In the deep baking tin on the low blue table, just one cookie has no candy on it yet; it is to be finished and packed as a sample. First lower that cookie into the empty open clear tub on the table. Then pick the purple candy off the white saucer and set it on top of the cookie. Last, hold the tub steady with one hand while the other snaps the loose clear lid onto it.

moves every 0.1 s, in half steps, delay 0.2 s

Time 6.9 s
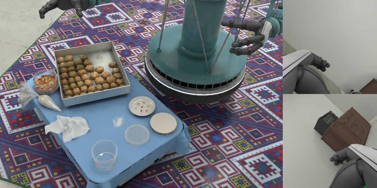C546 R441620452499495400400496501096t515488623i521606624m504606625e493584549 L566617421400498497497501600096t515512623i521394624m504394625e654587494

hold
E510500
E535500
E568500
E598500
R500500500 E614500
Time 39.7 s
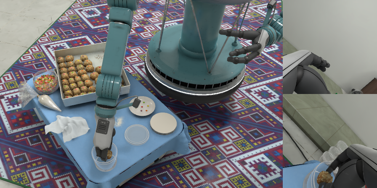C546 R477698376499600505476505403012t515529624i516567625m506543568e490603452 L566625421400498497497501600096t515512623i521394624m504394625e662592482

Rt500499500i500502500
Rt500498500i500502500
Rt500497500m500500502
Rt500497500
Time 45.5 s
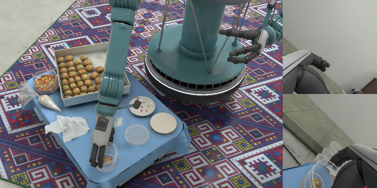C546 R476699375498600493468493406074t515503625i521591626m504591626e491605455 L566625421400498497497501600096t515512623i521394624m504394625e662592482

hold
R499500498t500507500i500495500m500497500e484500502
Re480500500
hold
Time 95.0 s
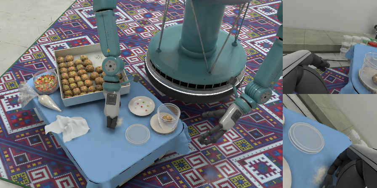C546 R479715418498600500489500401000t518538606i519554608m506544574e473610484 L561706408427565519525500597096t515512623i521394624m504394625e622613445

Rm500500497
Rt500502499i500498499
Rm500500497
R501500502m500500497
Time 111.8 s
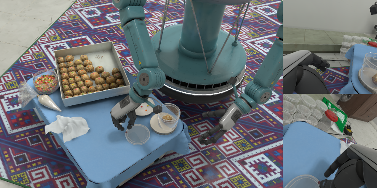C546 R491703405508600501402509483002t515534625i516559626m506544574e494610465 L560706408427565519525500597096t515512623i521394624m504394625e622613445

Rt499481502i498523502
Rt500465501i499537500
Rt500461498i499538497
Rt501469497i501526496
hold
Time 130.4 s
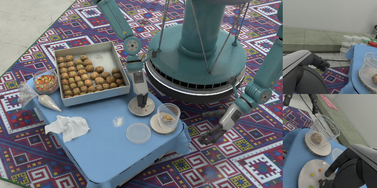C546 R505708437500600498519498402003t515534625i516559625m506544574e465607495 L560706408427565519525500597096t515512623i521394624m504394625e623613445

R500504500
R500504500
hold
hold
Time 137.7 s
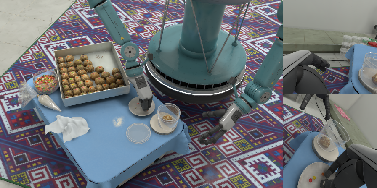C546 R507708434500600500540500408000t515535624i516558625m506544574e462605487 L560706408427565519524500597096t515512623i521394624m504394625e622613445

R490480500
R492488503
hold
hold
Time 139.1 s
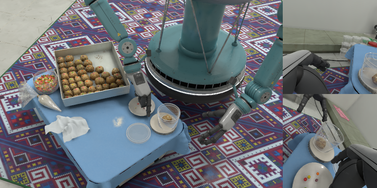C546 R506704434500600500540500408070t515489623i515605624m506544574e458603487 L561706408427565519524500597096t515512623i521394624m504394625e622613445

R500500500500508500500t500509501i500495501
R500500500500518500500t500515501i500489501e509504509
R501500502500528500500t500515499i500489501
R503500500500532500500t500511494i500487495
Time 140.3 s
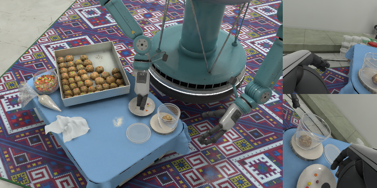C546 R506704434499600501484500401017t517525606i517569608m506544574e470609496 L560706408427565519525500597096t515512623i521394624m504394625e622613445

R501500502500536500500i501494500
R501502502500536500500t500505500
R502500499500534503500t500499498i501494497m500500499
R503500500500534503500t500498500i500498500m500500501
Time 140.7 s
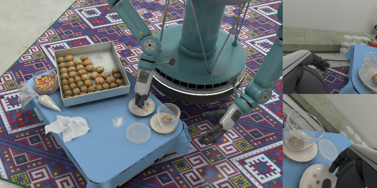C546 R507705435499600501459501409007t517531607i518561608m506544574e477611498 L561706408427565519524500597096t515512623i521394624m504394625e622613445

R503500500501530502500t500502500
R502500499500524500500t500503500m500500501
R500500500t500504500
Rt501506497i501494496m500500498
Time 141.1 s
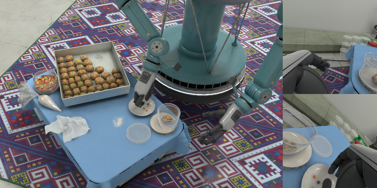C546 R507704434498600502440500420004t517532607i518559608m506543575e484613498 L561706408427565519525500597096t515512623i521394624m504394625e622613445

Rt500501500i500500499m500500499
Ri500501500
R500502500m500500501
R500506500
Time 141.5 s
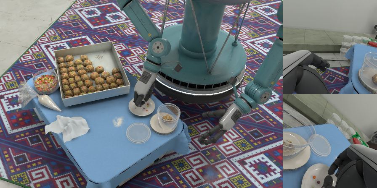C546 R507705435498600502439500421000t518535606i519558607m506543573e484613498 L560706408427565519525500597096t515512623i521394624m504394625e622613445

R502508499
R502508499
R500508500
R500508500e500500490
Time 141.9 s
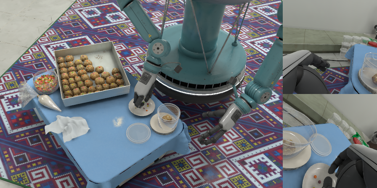C546 R507706435498600502439500421002t517534606i518559608m506543574e485613497 L560706408427565519524500597096t515512623i521394624m504394625e622613445

R500506500
R498506501
hold
hold
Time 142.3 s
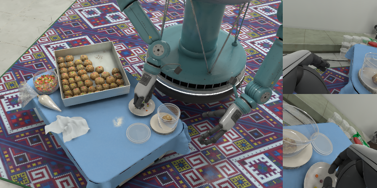C546 R507708435498600502439500421002t517534606i518559608m506543574e485613496 L561706408427565519524500597096t515512623i521394624m504394625e622613445

hold
R496506495500502500500
R492512493
R491516491
R492518493
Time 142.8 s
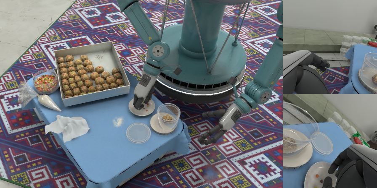C546 R506709434498600502438500421002t517534606i518559608m506543574e486613495 L560706408427565519525500597096t515512623i521394624m504394625e622613445

R496516495
R498512497
R499508498
R500506500501500502500
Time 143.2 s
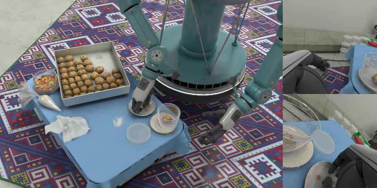C546 R505712433498600502438500421002t517534606i518559608m506543574e488614492 L560706408427565519525500597096t515512623i521394624m504394625e622613445

R500502500
R499500498
R496502498
R496502498
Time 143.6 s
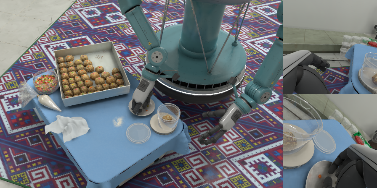C546 R505713433498600502438500421002t517534606i518559608m506543574e488614492 L561706408427565519525500597096t515512623i521394624m504394625e622613445

R496500498
R498500497
R498502497
R498502497
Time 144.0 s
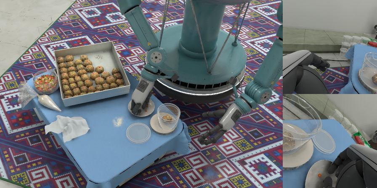C546 R504713432498600502438500421002t517534606i518559608m506543574e488614491 L561706408427565519524500597096t515512623i521394624m504394625e622613445

R497500500
hold
hold
hold
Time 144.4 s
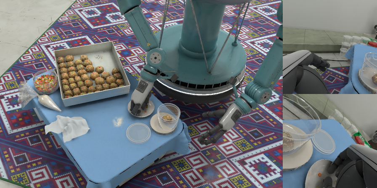C546 R504713432498600502438500421002t517534606i518559608m506543574e488614491 L561706408427565519524500597096t515512623i521394624m504394625e622613445

R500498500
R500494500499500498500
R502490503
R506488505
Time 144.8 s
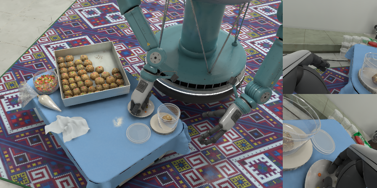C546 R504713432498600502438500421002t517534606i518559608m506543574e487614492 L560706408427565519525500597096t515512623i521394624m504394625e622613445

R510488510
R511488512
R507492510
hold
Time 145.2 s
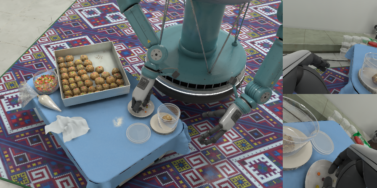C546 R506710434498600502438500422002t517534606i518559608m506543574e487613494 L561706408427565519524500597096t515512623i521394624m504394625e622613445

hold
hold
R500502497500508500500
R501506494498516501500
R501512494498518501500
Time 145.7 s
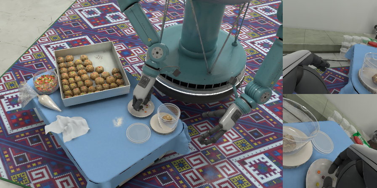C546 R506710434498600502438500422002t517534606i518559608m506543574e487613495 L560706408427565519524500597096t515512623i521394624m504394625e622613445

R499514496500516500500
R500512497500512500500
R502510499
hold
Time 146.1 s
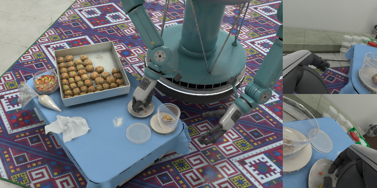C546 R506712433498600501429500430002t517534606i518559608m506543574e492614492 L560706408427565519525500597096t515512623i521394624m504394625e622613445

hold
hold
R499502498
R497504500503498500500
R500504500
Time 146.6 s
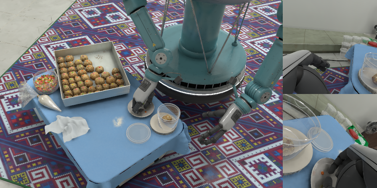C546 R506713433498600501428499431002t517534606i518559608m506543574e493614491 L561706408427565519524500597096t515512623i521394624m504394625e622613445

R500504500
hold
hold
hold
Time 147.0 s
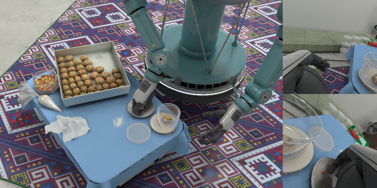C546 R506714433498600502428500430002t517534606i518559608m506543574e493614490 L561706408427565519525500597096t515512623i521394624m504394625e622613445

R500502503t500505500i500495500
R498502504499502498500
hold
Ri500495500
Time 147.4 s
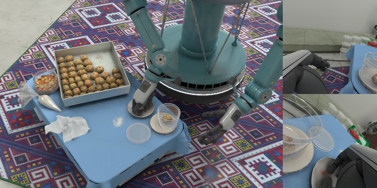C546 R506714433498600502428500430000t517536606i518557608m506543574e493614491 L560706408427565519525500597096t515512623i521394624m504394625e622613445

hold
Rt500498500i500499500
Rt500500499i500499499m500500498
Rm500500497
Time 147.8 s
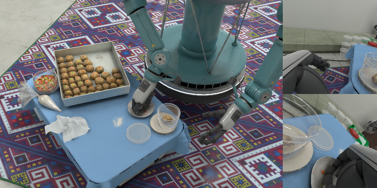C546 R506714433499600502428500431000t517538607i519553608m506543574e493614491 L560706408427565519525500597096t515512623i521394624m504394625e622613445

Rt500503499i500498499m500500497
Rm500500497
Rm500500497
Rt501502499
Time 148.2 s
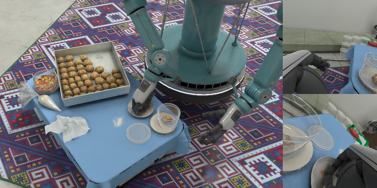C546 R506714433499600502428500431000t517538606i519553608m506543571e493614491 L560706408427565519525500597096t515512623i521394624m504394625e622613445

hold
hold
R500496500
R500492500500498503500
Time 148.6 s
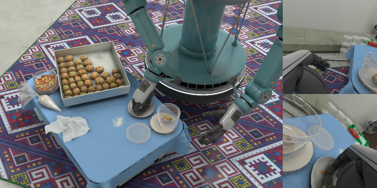C546 R506714433499600502428500431000t518538606i519553608m506543569e493614491 L560706408427565519525500597096t515512623i521394624m504394625e622613445

R500488500
R502488499500500500500
hold
R500498500
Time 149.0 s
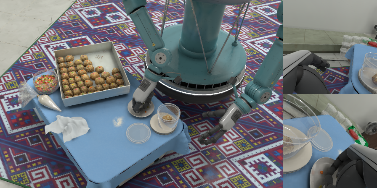C546 R506712433498600502428499430000t518538606i519553608m506543569e492614492 L560706408427565519524500597096t515512623i521394624m504394625e622613445

hold
hold
R494496509
R489490518e476498518
R483486527
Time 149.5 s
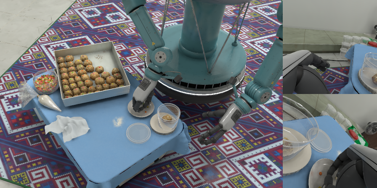C546 R506712433498600502428500430000t518538606i519553608m506543569e491614493 L560706408427565519525500597096t515512623i521394624m504394625e622613445

R481484529
R483486527
R487488522
R491494511
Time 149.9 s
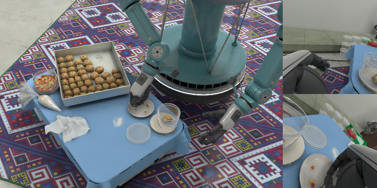C546 R502709439498600502428500431000t518538606i519553608m506543569e485613499 L560706408427565519524500597096t515512623i521394624m504394625e622613445

R496498505
R500500500
hold
hold
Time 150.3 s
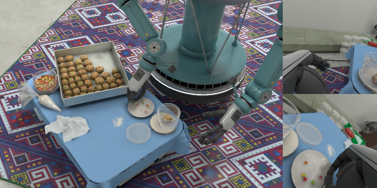C546 R501707441498600502428500431000t518538606i519553608m506543569e484612501 L561706408427565519525500597096t515512623i521394624m504394625e622613445

R499506496
R497512492
R496516491
R496518495
R499516496
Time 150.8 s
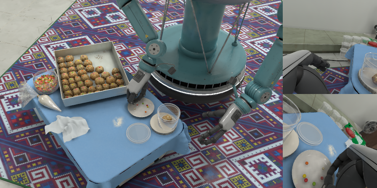C546 R500710440498600502428500430000t518538606i519553608m506543569e485613499 L560706408427565519524500597096t515512623i521394624m504394625e622613445

R500510497
hold
R500502500
hold
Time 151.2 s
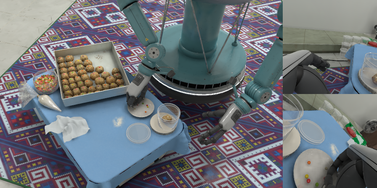C546 R500712439498600502428500431000t518538606i519553608m506543569e486613497 L560706408427565519525500597096t515512623i521394624m504394625e622613445

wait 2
R500502503
hold
R500502503
R500504500
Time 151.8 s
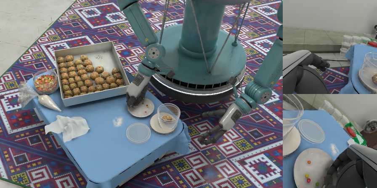C546 R500712440498600502428500431000t518538606i519553608m506543569e486613497 L561706408427565519525500597096t515512623i521394624m504394625e622613445

hold
hold
R500500500502502499500
hold
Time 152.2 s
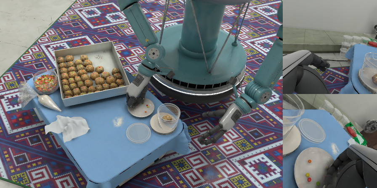C546 R500713440498600502428500430000t518538606i519553608m506543569e487613497 L560706408427565519525500597096t515512623i521394624m504394625e622613445

R500500500500500500500
hold
hold
Rt499502499
Rt500501500i500499500
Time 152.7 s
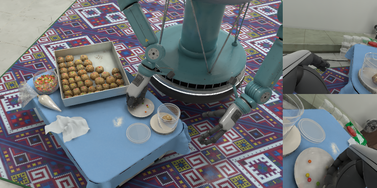C546 R500713440498600502428500431000t518538606i519553608m506543569e487613497 L560706408427565519525500597096t515512623i521394624m504394625e622613445

Rt500499500i500501500
Rt501498500i500502500
Rt501497500i500503500
Rt500496500i499505500m500500501
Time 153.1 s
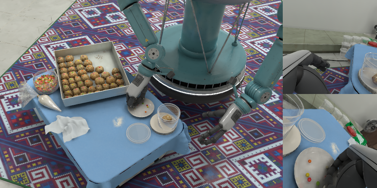C546 R500713440498600502428500431000t518538607i519553608m506543569e487613497 L560706408427565519525500597096t515512623i521394624m504394625e622613445

Ri499505500m500500502
Rt499499500m500499503
Rm500499503
Rm500500502
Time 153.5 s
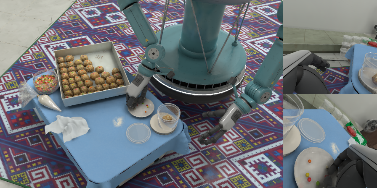C546 R500713440498600502428500431002t518534606i518559608m506543570e487613497 L560706408427565519524500597096t515512623i521394624m504394625e622613445

Rm500500502
Rm500501502
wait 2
R500498500
R500496500
R500492500
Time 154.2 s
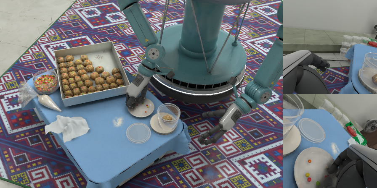C546 R500713440498600502428500431002t517535606i518560608m507543574e487613497 L560706408427565519525500597096t515512623i521394624m504394625e622613445

R500490500
R500488500
R500486500
R500488500
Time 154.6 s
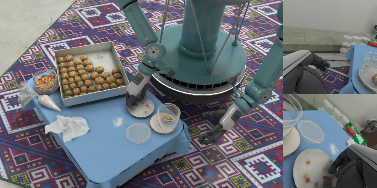C546 R500711440498600502428500431002t517535606i518560608m507543574e486613498 L560706408427565519525500597096t515512623i521394624m504394625e622613445

R500492500
hold
hold
hold
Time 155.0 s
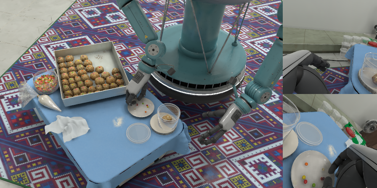C546 R500709440498600502428500431002t517535606i518560608m507543574e485613499 L560706408427565519524500597096t515512623i521394624m504394625e622613445

R500488500
R500476500
R500470500497500500500
R500472500e481494509
R500482500e487496502
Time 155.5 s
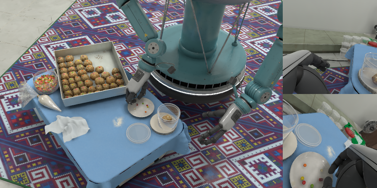C546 R500706440498600502428500431002t517535606i518560608m507543574e483612502 L560706408427565519525500597096t515512623i521394624m504394625e622613445

hold
hold
hold
Rt501499501i500501502
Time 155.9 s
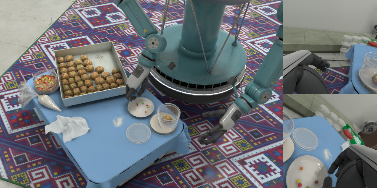C546 R500702440498600501428500431002t517535606i518560608m507543574e481611502 L560706408427565519525500597096t515512623i521394624m504394625e622613445

Rt501492508i498510511
Rt500478517i496527517
Rt499464517i497537514
Rt498464510i499534505
Rt498473501i501518499
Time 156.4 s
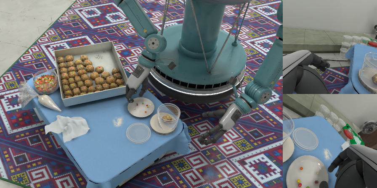C546 R500703440499600501428500431034t518515622i514585625m507543574e481611502 L560706408427565519525500597096t515512623i521394624m504394625e622613445

Ri501508498
Rt499494498
hold
Rt499505501i500498501
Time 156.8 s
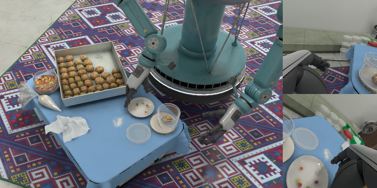C546 R500703440499600501428500431070t516489623i515604624m507543574e481611502 L561706408427565519524500597096t515512623i521394624m504394625e622613445

R500500500500506500500t500511501i500491501
R500498500500514500500t500516501i500489501
R500496500500522500500t500513500i500488500
R500496500500528500500t500512500i500488500
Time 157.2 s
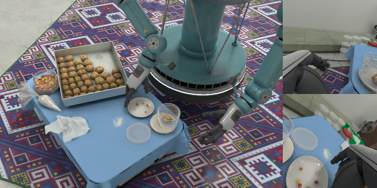C546 R500702440499600501425500434057t516498624i515596625m507543574e482612502 L561706408427565519524500597096t515512623i521394624m504394625e622613445

R503496500500532500500t500513500i500487500
R503494500500532500500t500514500i500487500
R502494499500532500500t500513500i500488500
R502494499500532500500t500510500i500488500
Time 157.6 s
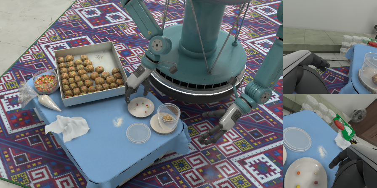C546 R500701440499600501412500452034t515513624i515581625m507543574e488613501 L560706408427565519524500597096t515512623i521394624m504394625e622613445

R500494500500532500500t500508500i500488500
R500496500498532501500t500508500i500488500
R502496499498532501500t500509500i501489500
R500496497500530500500t500510500i500495500e518504484
